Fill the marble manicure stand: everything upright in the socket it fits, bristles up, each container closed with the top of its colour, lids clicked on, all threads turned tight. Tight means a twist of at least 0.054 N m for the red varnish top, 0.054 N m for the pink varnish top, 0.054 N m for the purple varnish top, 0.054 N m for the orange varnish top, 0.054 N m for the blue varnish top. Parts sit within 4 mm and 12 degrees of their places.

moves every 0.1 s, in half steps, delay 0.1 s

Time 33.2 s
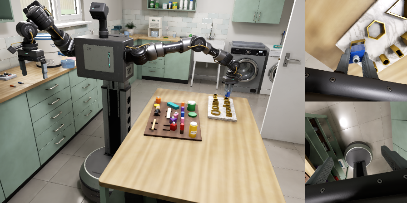C523 R356587520500600500405500531110e341517583 L640647635500600501405500469026e572557627

L500504500
L498508501
L497514499
L497520499499498498500
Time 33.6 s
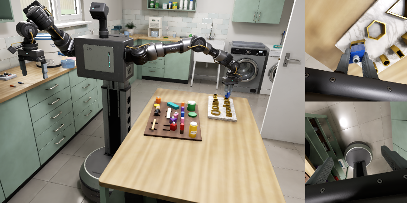C523 R356586520500600500405500531110e341517583 L640648635500600501405500469026e572557627

L498524501
L499524503
L500520500
L499512498
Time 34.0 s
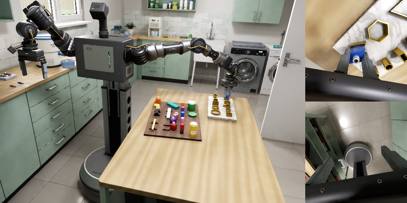C523 R356586520500600500405500531110e341517583 L640653635501600500405500468026e572560628

hold
L498500501
hold
L500500500
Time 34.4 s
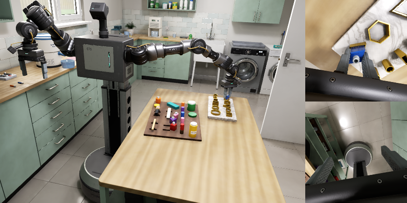C523 R356587520500600500405500531110e341517583 L640654635501600500405501468026e572561628

hold
L500500500498500501513
hold
L498498501500500500500
hold
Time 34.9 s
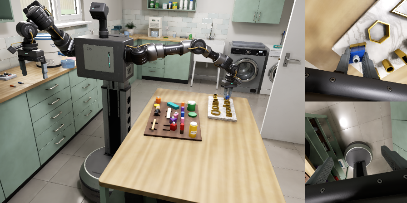C523 R356587520500600500405500531110e341517583 L640654635500600499405500468033e572562628

L500500500
hold
L500494500
L500482500
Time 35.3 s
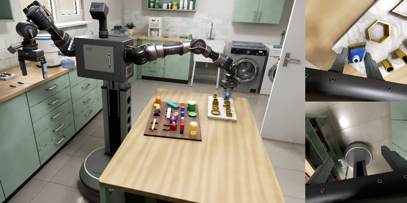C523 R356587520500600500405500531110e341517583 L640654635500600500405500468039e572562628

L496464497
L489446492500496500500e492456502
L471440480500488500500
L446448455498478501500
